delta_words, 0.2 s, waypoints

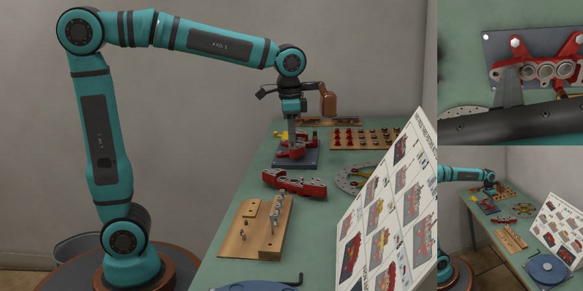R 175 425 1257, 0 100 0, 8 0 100, 0. Camera 505, -3 32 95, 100 9 0

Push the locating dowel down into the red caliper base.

R down 14 near 1 tipaway 0 open 1
